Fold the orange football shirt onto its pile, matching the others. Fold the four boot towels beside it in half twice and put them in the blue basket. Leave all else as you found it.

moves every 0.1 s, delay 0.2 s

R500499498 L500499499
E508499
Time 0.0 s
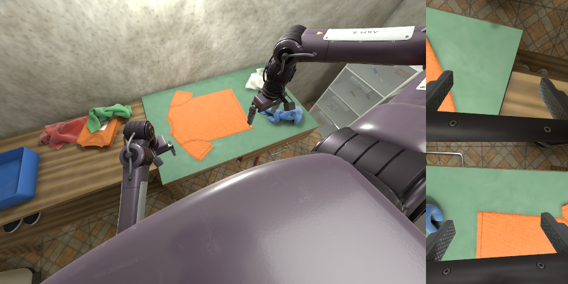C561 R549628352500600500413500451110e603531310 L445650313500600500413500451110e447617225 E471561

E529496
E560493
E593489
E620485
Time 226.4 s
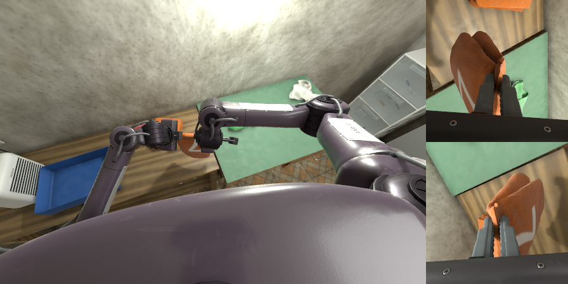C562 R492645336493586551495550414007e564579314 L461644337511586549505450586007e411613241 E490562

B530534500
B522524499
B511512500
hold
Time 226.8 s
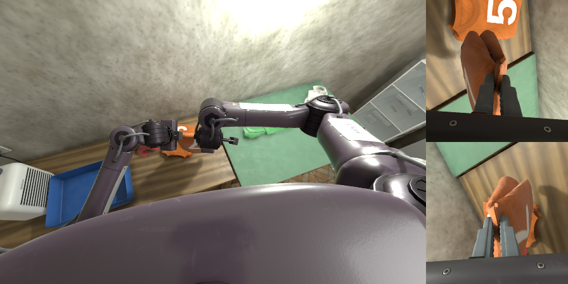C562 R495645334494586550495550414007e572579310 L464645335512586549504450587007e418613236 E490562

hold
hold
hold
hold
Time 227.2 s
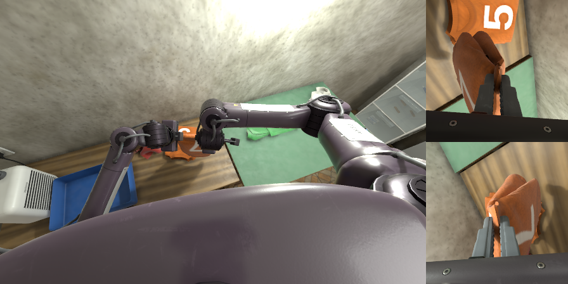C562 R494645334494586551495550414007e570579311 L463644336512586550505450586007e416613237 E490562

hold
hold
hold
hold
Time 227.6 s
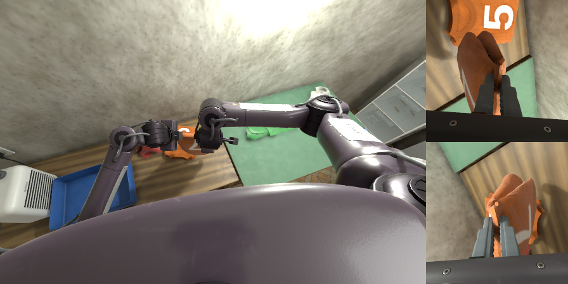C562 R494645334494586550495550414007e571579310 L463645336512586549504450587007e417613237 E490562

hold
hold
hold
hold
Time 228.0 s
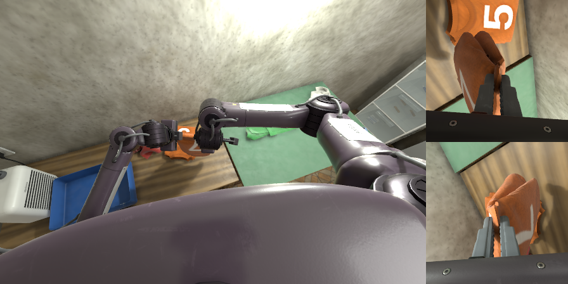C562 R493645335494586551495550414007e570579311 L462645336512586549505450586007e417613237 E490562

hold
hold
hold
hold
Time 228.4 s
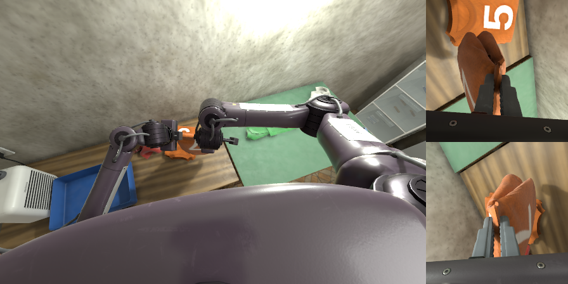C562 R494645334494586551495550414007e570579311 L462645336512586549504450586007e417613237 E490562

R500499499
hold
hold
hold
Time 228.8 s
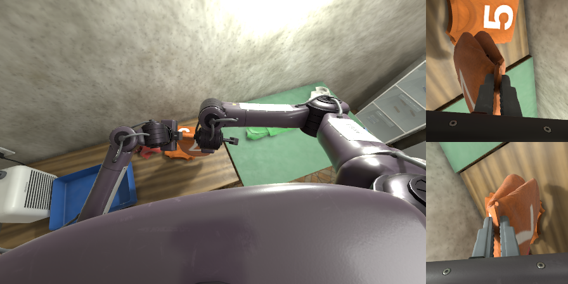C562 R493645335494586550495550414007e570579311 L462645336512586549504450586007e417613237 E490562

hold
hold
hold
hold
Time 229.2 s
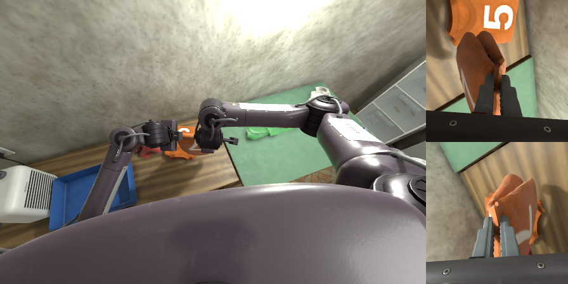C562 R493645335494586551495550414007e570579311 L462645336512586549504450586007e417613237 E490562

hold
hold
hold
R500499498 L499499499
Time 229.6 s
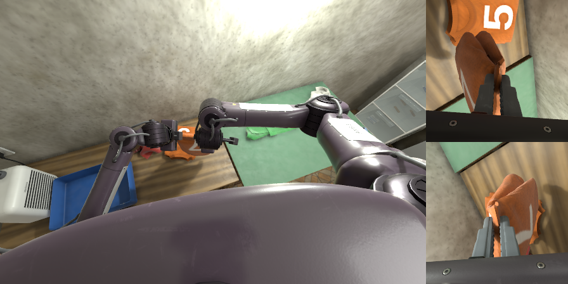C562 R493645335494586551495550414007e570579311 L462645336512586549504450586007e417613237 E490562

R494500496501500500500e491494505 L494500497501500500500
R487500494502500500500e481488510 L488500494502500500500
R481500492503501500500e473484513 L482501492503501500500
R478501490503501500500e466481512 L477501491503501500500
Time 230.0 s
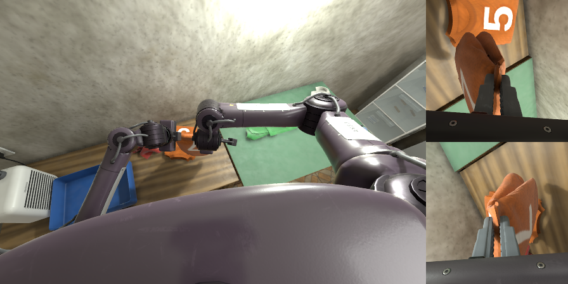C562 R489645333494585552495552415007e566576313 L459645335512585551504448586007e413612235 E490562

R476501489503500499500e461479511 L475502490504500500500
R476501489503500499500e458480507 L476502489504500500500
R476501488504500500500e458482503 L476501489504501500500
R477501489504500500500e459484499 L476501490504501500500
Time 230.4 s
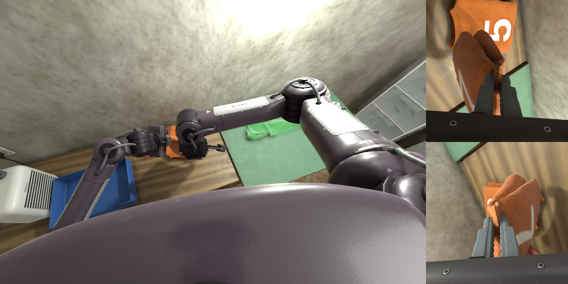C562 R479646329495582556495556417007e549568318 L448646331512582555505444583007e404607225 E490562

R478501490503501500500e461487496 L477502490504500500500
R480501490503501500500e465489494 L479501491504500500500
R483501491503500500500e471492493 L483500492503501501500
R486500493e479496493 L487500494502501501500
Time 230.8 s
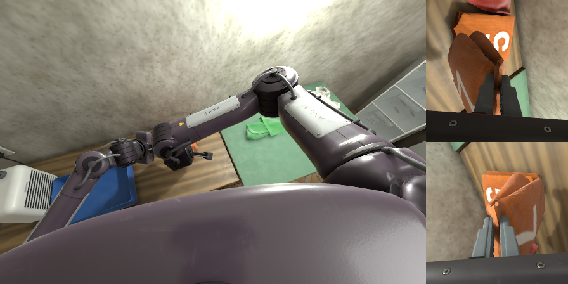C562 R469647325495579561495561421007e532562316 L438647327513579560505439579007e396600216 E490562

R493500496501500500500e488498496 L493500497
L499499499501500500500
hold
L502499499
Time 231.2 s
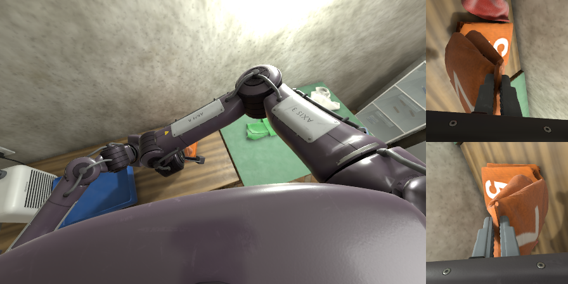C562 R466647324496578562495562421007e526561314 L435647326513578561505438579007e393597213 E490562

hold
hold
hold
hold
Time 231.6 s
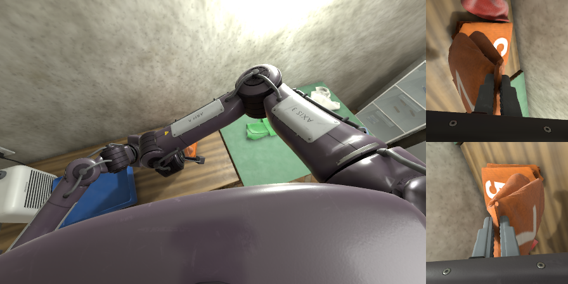C562 R466647324495578562495562421007e526561314 L435647326513578561505438578007e393597213 E490562

hold
hold
L501499499
hold
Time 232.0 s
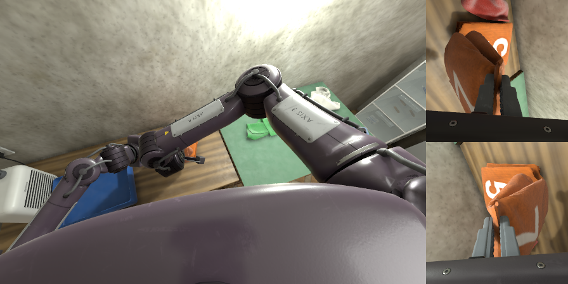C562 R466647324495579562495562421007e526561314 L435647326513578561505438578007e393597213 E490562

Re498496501 Le501505502
hold
R501498499e496495501 L501498499e499508504
Re495494501 Le498510505
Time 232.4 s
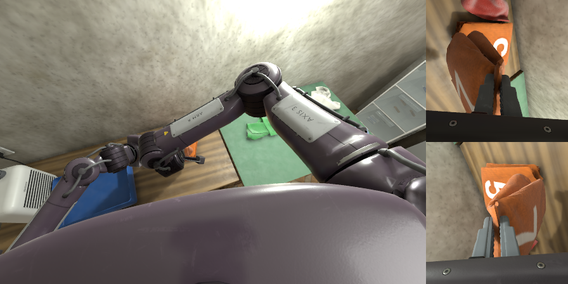C562 R466646324495579562495562421007e525559314 L435646326513578561505438578007e393597213 E490562

Re495494501 Le499512506
Re496494501 Le499513506
Re496495500 Le498514507
Re497496500 Le498516509
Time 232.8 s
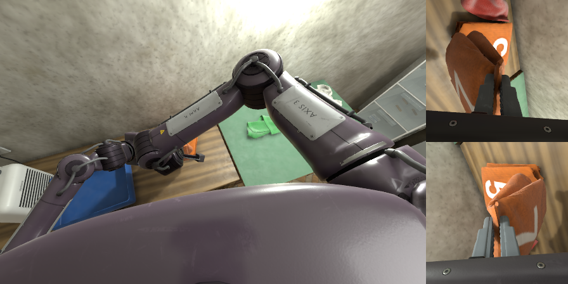C562 R466641324495578562495562421007e523551315 L435641326513578561505438578007e392596214 E490562

Re497496499 Le498517510
R501498499e498496499 Le498517511
Re499497499 Le497518513
Re499498498 Le497520515
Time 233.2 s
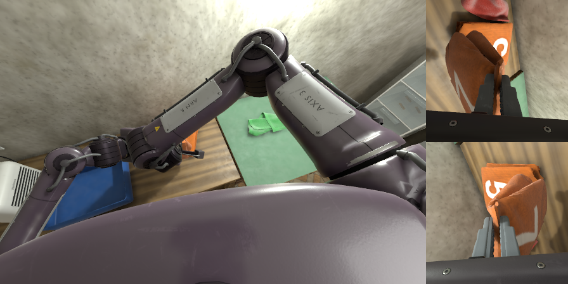C562 R466632324495579562495562421007e522540315 L435632326513578561505438578007e391595217 E490562

Re500499498 L502498499e497520517
Re501499497 Le496518518
Re501500497 Le495517519
Re502501497 Le495517520
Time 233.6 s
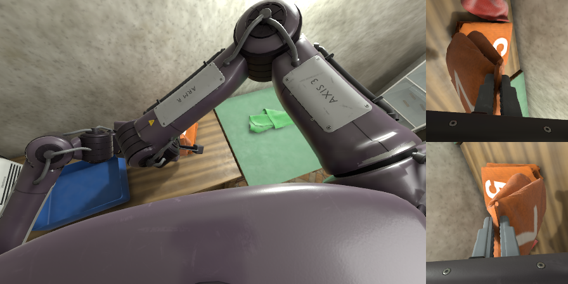C562 R466624324495579562495562421007e522531313 L435624326513578561505438578007e390595223 E490562

Re503502496 Le495516520
Re504502496 Le493512520
Re504502496 Le486503519
Re504503496 Le481494517
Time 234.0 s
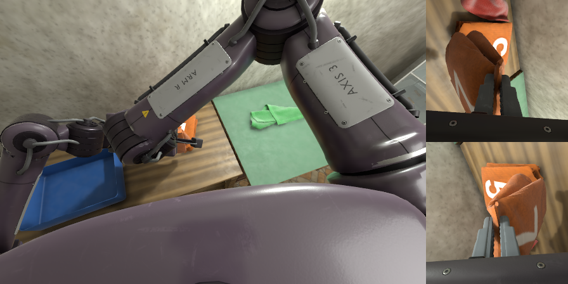C562 R466614324495579562495562421007e523522312 L435614326513578561505438578007e387592232 E490562

Re505504496 Le481490514
Re505505496 Le483490512
Re505505495 Le486491511
R502500499e505505495 Le489493509
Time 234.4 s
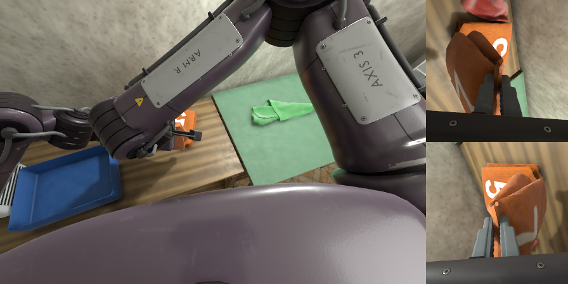C562 R466604324495579562495561421007e525514309 L435604326513578561505438578007e379579238 E490562

Re504504496 Le492494507
Re504504496 Le493495505
Re503505497 L501500499e495496504
Re503505497 Le496497503
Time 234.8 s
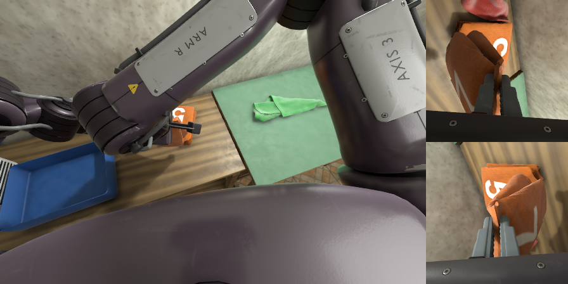C562 R466596324495579562495561421007e527507307 L435596326512578561505438578007e374568241 E490562

Re502504497 Le497497503
hold
R502500500e501503499 Le498499501
Re501503499
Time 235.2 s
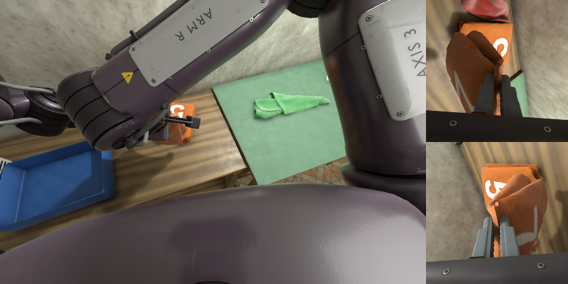C562 R466592324495578562495562421007e528505306 L435592326513578561505438578007e373563243 E490562

hold
R501499499
hold
hold
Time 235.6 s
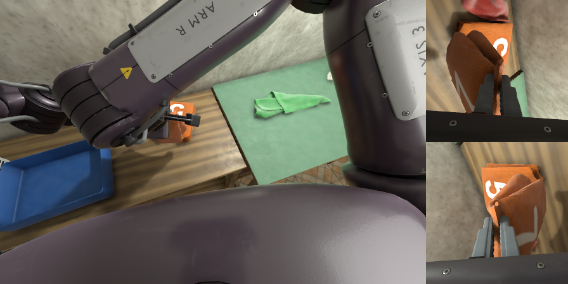C562 R466591324495579562495562421007e529504306 L435591326513578561505438578007e373562243 E490562

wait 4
R501505499e497500498 L502505499e499498497
R501511499e495499496 L502511499e498496493
R502513499e493499496 L501513499e497494492
R501514499e494506502 L501514499e497493491
